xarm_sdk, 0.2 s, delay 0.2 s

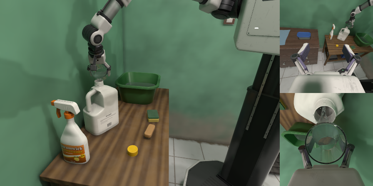R 566 -568 285, -23 -39 -89, 86 -50 0, 76. L 546 278 524, 51 -81 -28, -82 -56 14, 96. Camera 849 184 517, -53 -75 -40, -82 57 2
right.set_servo_cartesian([566.2, -568.3, 285.3, 180.0, 27.2, 59.7])
right.set_gripper_position(670)
left.set_servo_cartesian([545.8, 277.9, 524.3, 153.0, -72.0, -29.6])
left.set_gripper_position(850)

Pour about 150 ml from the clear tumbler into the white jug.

right.set_servo_cartesian([566.9, -567.6, 287.8, 179.8, 29.8, 59.6])
right.set_gripper_position(589)
left.set_servo_cartesian([545.6, 278.1, 524.4, 153.1, -72.1, -29.7])
